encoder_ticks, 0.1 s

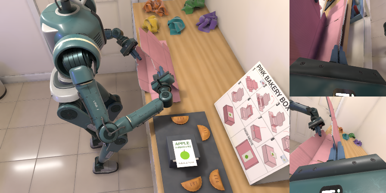R joints 11 37 -21 101 125 -61 56, 416 -93 122, 10 100 0, 76 -8 65, 2. L joints -26 26 -2 130 67 -52 69, 336 122 33, 50 -74 -45, -62 6 -79, 3. Torso joints 376. Base. Camera 194 -968 917, 10 66 -74, 98 -18 -3
2170,2468,1804,3193,3471,1356,2688,2,1756,2345,2021,3528,2807,1457,2830,3,376,0,0,2048

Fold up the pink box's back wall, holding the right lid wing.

2132,2450,1818,3195,3461,1336,2583,0,1777,2344,2015,3526,2782,1427,2883,0,375,0,0,2048
